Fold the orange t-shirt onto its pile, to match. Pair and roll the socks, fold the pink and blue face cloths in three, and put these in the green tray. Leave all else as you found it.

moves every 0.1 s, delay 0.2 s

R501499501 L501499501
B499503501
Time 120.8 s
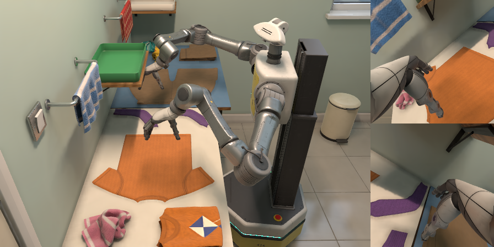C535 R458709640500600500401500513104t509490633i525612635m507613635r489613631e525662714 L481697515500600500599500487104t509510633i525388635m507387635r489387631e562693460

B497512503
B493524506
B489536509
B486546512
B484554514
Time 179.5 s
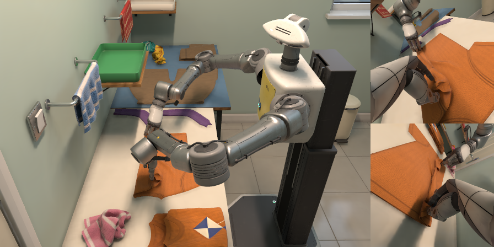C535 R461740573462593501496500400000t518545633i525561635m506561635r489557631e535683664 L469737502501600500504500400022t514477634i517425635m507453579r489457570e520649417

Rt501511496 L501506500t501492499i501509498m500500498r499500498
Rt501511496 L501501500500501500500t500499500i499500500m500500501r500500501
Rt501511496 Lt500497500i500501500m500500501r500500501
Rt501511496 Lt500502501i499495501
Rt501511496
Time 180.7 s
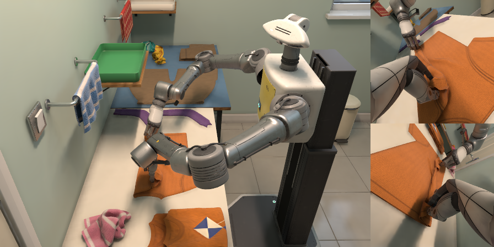C535 R461740573462593501496500400000t518545633i525561635m506561635r489557631e535683664 L469741502501600500503500400015t515471634i517427635m507453580r489457571e520652418

Rt501511495 Lt500501500i500499500
Rt501511496 Lt500498500i499501500m500499500
Rt501511496 Lt501497500i500503500
Rt501511496
Rt501511496 Li500504500
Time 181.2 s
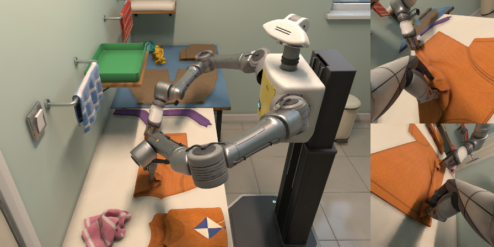C535 R461740573462593501496500400000t518545632i525561635m506561635r489557631e535683664 L468740502501600500503500400013t515469634i516427635m507453580r489456572e519652418

Rt501511496 Lt500501500i500499500
Rt501511496 Lt500495499i500504499m500500499r500500498
Rt501511496 Lt500499500i500501500m499500500r500500499
Rt501511496 Lt500499500
Rt501511496 Lt500495499i501506499m500500498r500500499
Rt501511496 Lt501488497i502512497m501500496r500500497
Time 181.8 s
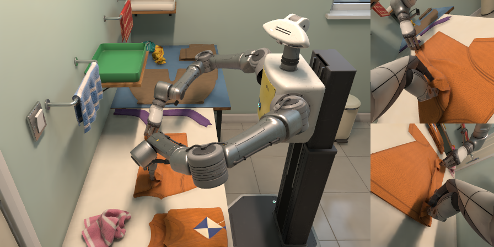C535 R461740573462593501496500400000t518545633i525561635m506561635r489557631e535683664 L468740502501600500503500400006t516465634i517432635m506453580r489456571e519652418

Rt501511496 Lt501488496i502512496
Rt501511496 Lt500491497i501508497m500500497r500500497
Rt501511496 Lt500494498m500500497r500500497
Rt501511496 Lt500494498m500500497r500500497
Rt501511495 Lt500494498m500500497r500500497
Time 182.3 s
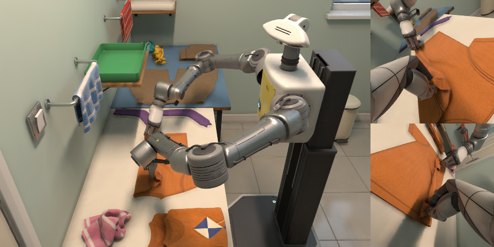C535 R461740573462593501496500400000t518545633i525561635m506561635r489557631e535683664 L468740502501600500503500400000t517457632i518440633m507453575r489456567e519652418

Rt501511495 Lt500494498m500500497r500499497
Rt501511496 Lt500494498i501506498m500500497r500499497
Rt501511496 Lt500494498m500500497
Rt501511496 Lt500494498m500499497r500499498
Rt501511496 Lt500493498
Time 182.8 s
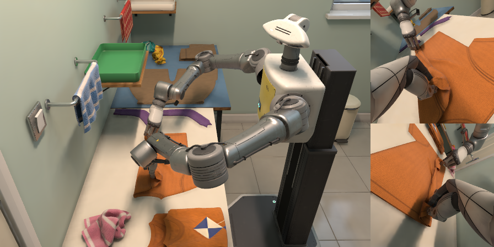C535 R461740573462593501496500400000t518545632i525561635m506561635r489557631e535683664 L468740502501600500503500400000t518457632i518440633m507453571r489455562e519652418

Rt501511496 Lt500493498r500499499
Rt501511496 Lt500493498r500499499
Rt501511496 Lt500493498i501507498
Rt501511496 Lt500493498
Rt501511496 Lt500493498
Rt501511496 Lt500492497i501508497
Rt501511496 L501497500t500492497
Rt501511496 L500489500t500492497
Rt501511496 L499481499t500492497e501488500
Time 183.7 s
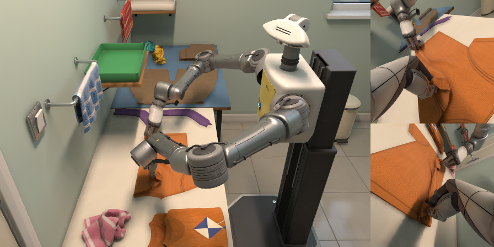C535 R461740573462593501496500400000t518545633i525561635m506561635r489557631e535683664 L468740502501600500503500400000t518457632i518440633m507452568r489454560e519652418

Rt501511496 L499478499t500492497
Rt501511495 L499479499t500492497
Rt501511495 L497481499t500492497
Rt501511496 L495483499t500492497
Rt501511496 L494483499t500492497
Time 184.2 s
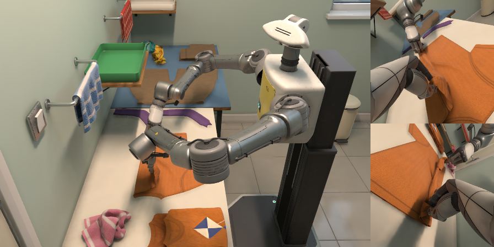C535 R461740573462593501496500400000t518545632i525561635m506561635r489557631e535683664 L468731501500600500503500400000t518457632i518440633m507452568r489454560e520647418

Rt501511496 L494484499t500492497
Rt501511496 L495483499t500492497
Rt501511496 L495485499t500492497
Rt501511496 L498491499t500492497
Rt501511496 Lt500492497
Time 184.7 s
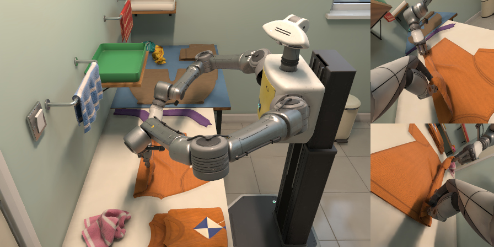C535 R461740573462593501496500400000t518545632i525561635m506561635r489557631e535683664 L464723501500600500503500400000t518457632i518440633m507452568r489454560e521644418

Rt501511496 L501499500t500492497
Rt501511496 Lt500492497
Rt501511496 Lt500492497
Rt501511496 Lt500492497
Rt501511496 Lt500492497
Rt501511496 L501498500t500492497
R499494500499500500500t501511495 L497490500500500503500t500492497
R496487501498500500500t501511495 L493481499500500506500t500492497
R494483501497500500500t501511496 L491476499500500508500t500492497
R494483501497500500500t501511496 L490476499500499508500t500492497
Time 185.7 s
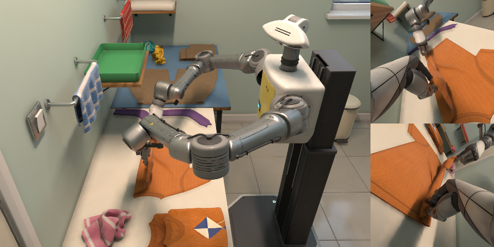C535 R461738573463593500496499400000t518545632i525561635m506561635r489557631e534683664 L462719501498600500503500400000t518457632i518440633m507452568r489454560e521643418

R491485501497501500500t501511496 L486480499499499508500t500492497
R486487501496501500500t501511496 L482484499499498509500t500492497e498492504
R484488500496501500500t501511496 L479486500500498509500t500492497e497493505
R484488500497501500500t501511496 L479487499500498510500t500492497
R486493500498502500500t501511496 L480496499499498508500t500492497
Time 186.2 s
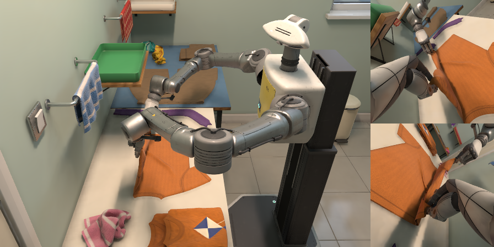C535 R455731573463593495495492400000t518545632i525561635m506561635r489557631e533679665 L454709500483599499505500400000t518457632i518440633m507452568r489454560e522637417

R488499500t501511496 L480507499499498506500t500492497
R489502499500501501500t501511496 L480514500500498505500t500492497
R488503500500502501500t501511496 L480515500500498506500t500492497
R489503500t501511496 L481514499499498506500t500492497
R490503499500502500500t501511495 L481514500499498505500t500492497
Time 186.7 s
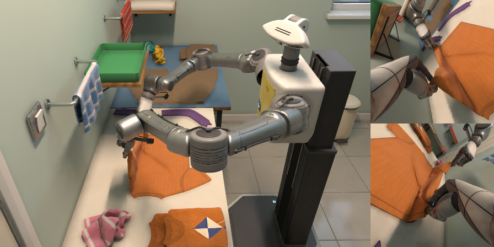C535 R447730573462592493493490401000t518546633i525561635m506561635r489557631e530678662 L441710500472596498508500400000t518457632i518440633m507452568r489454560e520639420

R490504500501502500500t501511495 L481515500t500492497
R490506500t501511496 L482516500500499502500t500492497e489512514
R491507499502501500500t501511496 L482516500500498502500t500492497
R492507499502502500500t501511496 L482516500500498501500t500492497
R492506499502502501500t501511496 L482517500t500492497
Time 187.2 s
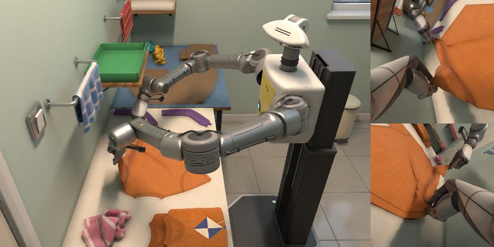C535 R441733573463593495490491401000t518545632i525561635m506561635r489557631e527680658 L431719500466594496511500401000t518457632i518440633m507452568r489454560e515645425

R491506499t501511496 L482517499500498500500t500492497
R491506499502501499500t501511496 L481516500500498500500t500492497
R492505499502502498500t501511496 L480517500500498499500t500492497
R493505498502502498500t501511496 L480518500500497499500t500492497
R493505499502501498500t501511496 L481518500500497498500t500492497
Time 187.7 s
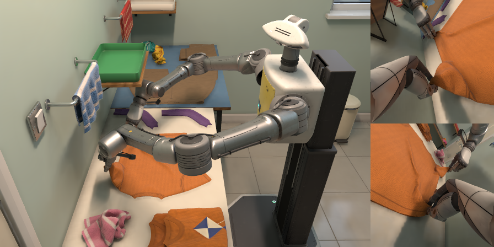C535 R436736573463593500487494401000t518545633i525561635m506561635r489557631e524681654 L420728500467594495514500401000t517457632i518440633m507452568r489454560e510653432

R493504500502501497500t501511496 L484515500501498498500t500492497
R493503499502502496500t501511496 L488512500501498497500t500492497
R494502499502502495500t501511496 L490510500500497497500t500492497
R495501499502502495500t501511496 L491508501500497498500t500492497
R497500500501502497500t501511496 L495505500500498499500t500492497
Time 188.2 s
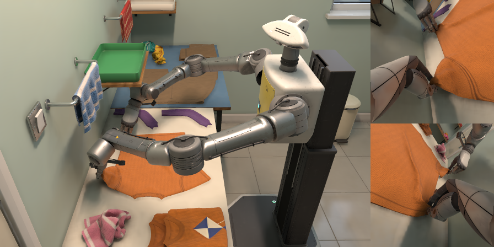C535 R432740573469595504484499401000t518545633i525561635m506561635r489557631e520681648 L411737500473596495518500402000t517457632i518440633m507452568r489454560e505663444

Rt501511496 L499501500t500492497
R502499500t501511495 Lt500492497
Rt501511495 Lt500492497
Rt501511496 Lt500492497
Rt501511496 Lt500492497
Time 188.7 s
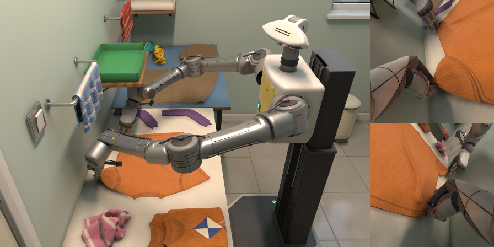C535 R431740573473596505482500402000t518545632i525561635m506561635r489557631e518680646 L409739500474597495521500402000t517457632i518440633m507452568r489454560e504666449

Rt501511496 Lt500492497
R500500501500499498500t501511496 Lt500492497
R500501502499498493500t501511496 Lt500492497
R499501502498498489500t501511496 Lt500492497
R498501502498498488500t501511496 Lt500492497
R498501503498497488500t501511496 Lt500492497
R499501504498496487500t501511496 Lt500492497
